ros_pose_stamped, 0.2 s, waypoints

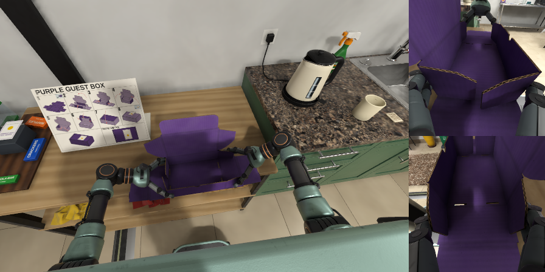R 441 -166 842, -3 79 -62, 100 4 0, 126, tips 0 -79 143, 12 78 143, -12 75 145. L 433 96 842, 5 -92 -38, -100 -5 -1, 126, tips 0 84 139, 12 -79 142, -12 -80 143. Base. Head -7 54. Camera 125 -9 1532, 58 -7 -81, -12 -99 0
right_pose: {position: {x: 0.4410, y: -0.1656, z: 0.8424}, orientation: {x: -0.623, y: -0.649, z: -0.304, w: 0.314}}
right_gripper: {position: 0.1261}
right_thumb: {thumb_x: 0.0000, thumb_y: -0.0794, thumb_z: 0.1427}
right_index: {index_x: 0.0115, index_y: 0.0784, index_z: 0.1432}
right_middle: {middle_x: -0.0115, middle_y: 0.0751, middle_z: 0.1451}
left_pose: {position: {x: 0.4333, y: 0.0959, z: 0.8424}, orientation: {x: 0.600, y: -0.573, z: 0.407, w: 0.382}}
left_gripper: {position: 0.1261}
left_thumb: {thumb_x: 0.0000, thumb_y: 0.0839, thumb_z: 0.1395}
left_index: {index_x: 0.0115, index_y: -0.0791, index_z: 0.1417}
left_middle: {middle_x: -0.0115, middle_y: -0.0798, middle_z: 0.1431}
base: {forward: 0.0000, left: 0.0000, turn_left: 0.000}
head: {pan: -0.121, tilt: 0.942}

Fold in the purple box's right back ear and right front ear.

right_pose: {position: {x: 0.4410, y: -0.1616, z: 0.8415}, orientation: {x: -0.623, y: -0.648, z: -0.304, w: 0.314}}
right_thumb: {thumb_x: 0.0000, thumb_y: -0.0749, thumb_z: 0.1455}
right_index: {index_x: 0.0115, index_y: 0.0743, index_z: 0.1458}
right_middle: {middle_x: -0.0115, middle_y: 0.0707, middle_z: 0.1479}
left_pose: {position: {x: 0.4332, y: 0.0957, z: 0.8418}, orientation: {x: 0.601, y: -0.572, z: 0.404, w: 0.384}}
left_thumb: {thumb_x: 0.0000, thumb_y: 0.0689, thumb_z: 0.1463}
left_index: {index_x: 0.0115, index_y: -0.0661, index_z: 0.1467}
left_middle: {middle_x: -0.0115, middle_y: -0.0669, middle_z: 0.1481}
